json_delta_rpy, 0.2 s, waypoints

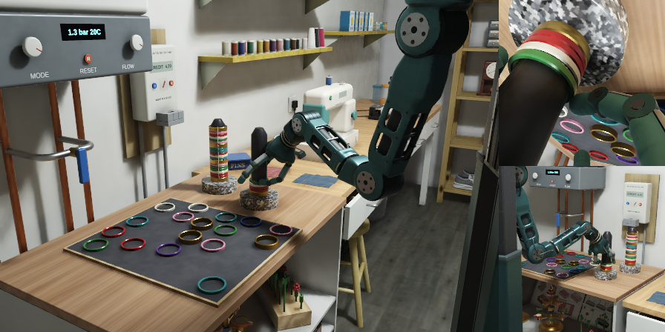R 464 -275 79, 46 8 -88, -32 94 -8, 92, tips 0 -76 153, -3 -1 143, -73 42 153. Base. Camera 224 960 523, 21 -93 -30, -98 -22 0

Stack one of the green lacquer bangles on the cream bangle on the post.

{"arm": {"position": {"x": 0.2, "y": -0.4, "z": -0.5}, "grip": 0.66, "thumb": {"thumb_x": 0.0, "thumb_y": -7.0, "thumb_z": -1.0}, "index": {"index_x": -3.1, "index_y": -1.9, "index_z": -2.2}, "middle": {"middle_x": 0.1, "middle_y": 0.0, "middle_z": 0.0}}, "base": {"forward": -0.7, "left": 0.0, "turn_left": 0.0}}
